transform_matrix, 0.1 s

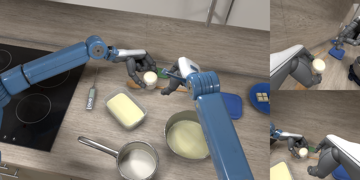R 763 366 172, -24 35 -90, 79 61 2, 41, tips 22 24 177, 22 110 178, 9 62 105, -14 57 94, -30 55 85. L 756 483 65, 14 -68 -72, -97 -22 2, 34, tips 21 -29 176, 21 -105 178, 9 -64 89, -15 -61 79, -31 -59 72. Camera 309 -103 1056, 30 48 -82, 84 -54 0
right matrix: -0.556 0.795 -0.245 0.763 0.712 0.607 0.353 0.366 0.429 0.022 -0.903 0.172; gripper: 0.041; thumb: 0.022 0.024 0.177; index: 0.022 0.110 0.178; middle: 0.009 0.062 0.105; ring: -0.014 0.057 0.094; little: -0.030 0.055 0.085
left matrix: 0.174 -0.975 0.140 0.756 -0.699 -0.223 -0.679 0.483 0.693 0.020 -0.720 0.065; gripper: 0.034; thumb: 0.021 -0.029 0.176; index: 0.021 -0.105 0.178; middle: 0.009 -0.064 0.089; ring: -0.015 -0.061 0.079; little: -0.031 -0.059 0.072

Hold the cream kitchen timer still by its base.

right matrix: -0.556 0.794 -0.245 0.764 0.712 0.607 0.354 0.365 0.430 0.022 -0.903 0.172; thumb: 0.022 0.023 0.177; index: 0.021 0.109 0.178; middle: 0.009 0.062 0.106; ring: -0.014 0.058 0.094; little: -0.029 0.055 0.085
left matrix: 0.065 -0.997 0.045 0.765 -0.719 -0.078 -0.690 0.452 0.692 0.013 -0.722 0.066; gripper: 0.019; thumb: 0.023 -0.058 0.169; index: 0.024 -0.075 0.171; little: -0.030 -0.059 0.072
